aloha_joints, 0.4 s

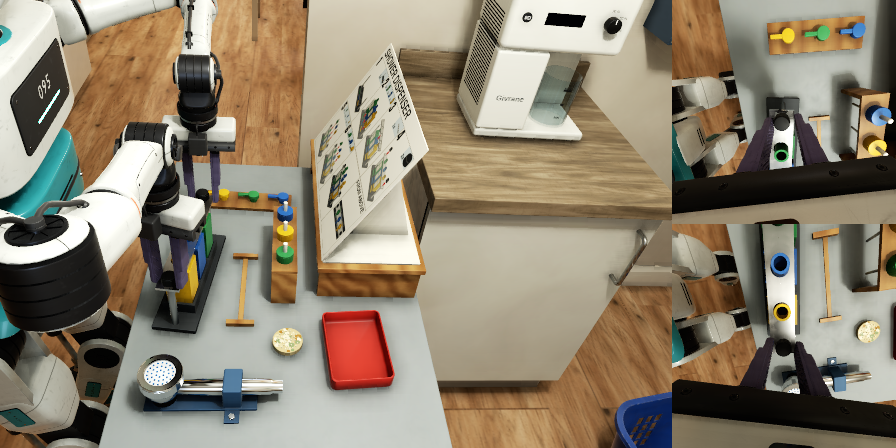R joints 106 39 -105 130 -84 78 18, 321 -130 954, 0 0 -100, 95 -32 0, 34. L joints 102 32 -102 120 96 -80 -2, 355 94 953, -1 0 -100, 100 3 -1, 34. Torso joints 384. Base. Camera 482 -769 1638, 13 75 -65, 99 -8 10
[1.784, 0.558, -1.786, 2.094, 1.684, -1.393, -0.035, 0.27, 1.847, 0.684, -1.839, 2.274, -1.468, 1.369, 0.306, 0.26, 0.384, 0.000, 0.000, 0.000]

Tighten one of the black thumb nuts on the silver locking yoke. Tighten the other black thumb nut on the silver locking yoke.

[1.801, 0.559, -1.810, 2.097, 1.692, -1.374, 0.857, 0.27, 1.815, 0.690, -1.813, 2.270, -1.479, 1.390, -0.602, 0.26, 0.386, 0.000, 0.000, 0.000]
